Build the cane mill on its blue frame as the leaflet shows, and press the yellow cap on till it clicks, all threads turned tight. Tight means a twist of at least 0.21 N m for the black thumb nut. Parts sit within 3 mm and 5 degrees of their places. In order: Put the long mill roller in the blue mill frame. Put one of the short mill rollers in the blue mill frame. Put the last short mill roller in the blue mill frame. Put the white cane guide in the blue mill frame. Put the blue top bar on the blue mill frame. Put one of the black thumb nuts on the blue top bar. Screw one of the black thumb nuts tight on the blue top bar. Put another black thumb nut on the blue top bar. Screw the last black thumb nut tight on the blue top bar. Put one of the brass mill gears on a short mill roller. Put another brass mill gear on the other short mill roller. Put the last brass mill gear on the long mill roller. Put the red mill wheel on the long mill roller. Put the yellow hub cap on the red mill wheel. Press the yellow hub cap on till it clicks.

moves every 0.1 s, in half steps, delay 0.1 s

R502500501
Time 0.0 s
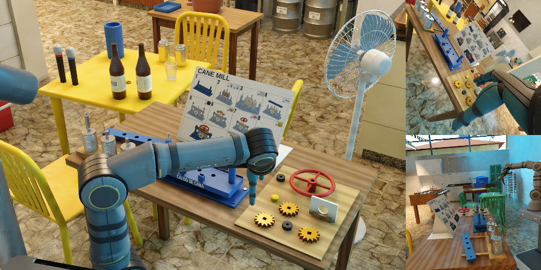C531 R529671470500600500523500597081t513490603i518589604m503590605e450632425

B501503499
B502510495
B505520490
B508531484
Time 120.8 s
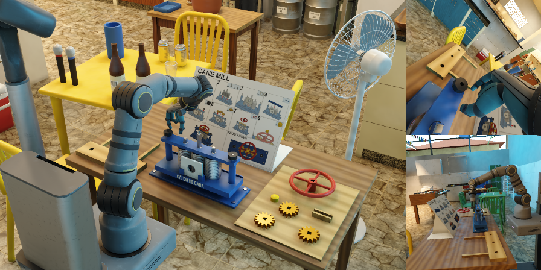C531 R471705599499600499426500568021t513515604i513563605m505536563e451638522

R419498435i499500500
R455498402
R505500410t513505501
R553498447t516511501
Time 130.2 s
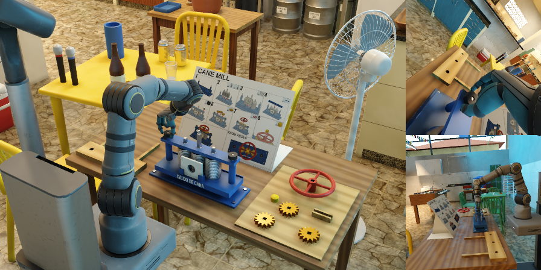C531 R464706588500600499427500568021t513516604i513563605m505536563e446633509

R572500513
R582502554e519526589
R557502584
R535502593i496493499
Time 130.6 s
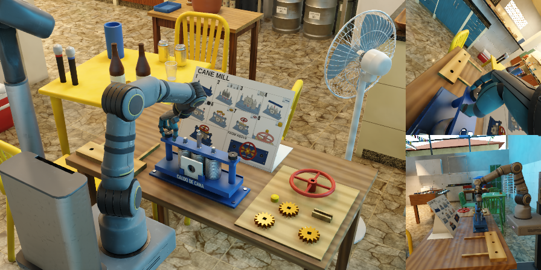C531 R471706589499600499426500567027t513516604i517575606m505536563e449636518

R493502544i497485499
R453498486i499496500
R450498462
hold
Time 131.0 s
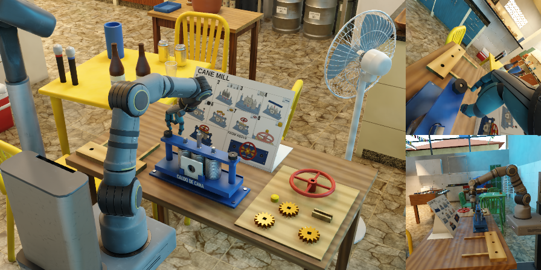C531 R471706595499600499426500568021t513516604i513562605m505536563e448636518

hold
hold
hold
R501500498
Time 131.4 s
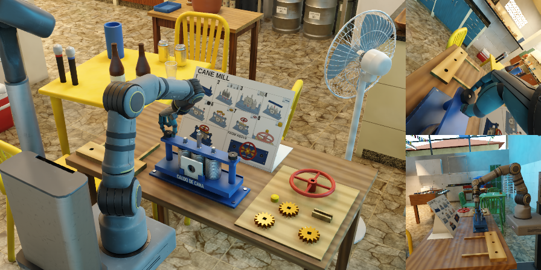C531 R468706593500600499426500568021t513516604i512563605m505536563e447635516

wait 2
R500498500
R500498500500492500500
R500498500500456500500
R500498500500414500500
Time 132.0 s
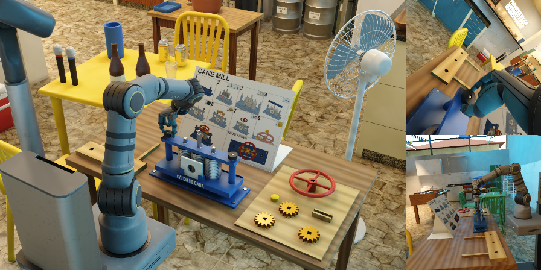C531 R467706592500600499423500564021t513516604i512563605m505536563e447636517

R500500500499380502500
R502500501499372502500
R503500499501402503500
R503500499501444503500
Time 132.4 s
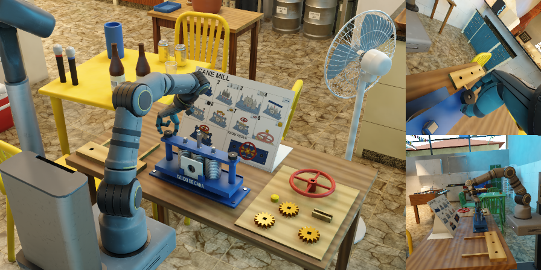C531 R467706593500600499400500506021t513516604i512563605m505536563e452643531

hold
hold
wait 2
Rt500504500i500495500
hold
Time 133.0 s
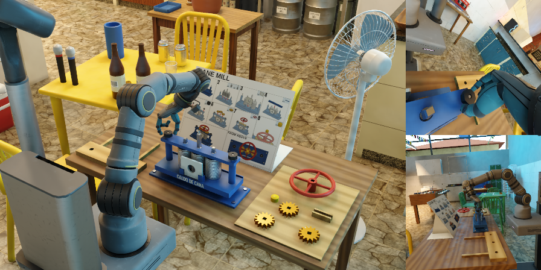C531 R467706592499600499400499496021t513516604i512562605m505536563e453644533

Ri500494500
Rt500503500i500494500
Rt500500501i500498499
Rt501513497i502486496m500500498
Rt503526491i505474489m500500497
Rt504534485i506467484
R501498498500522500500m500500497
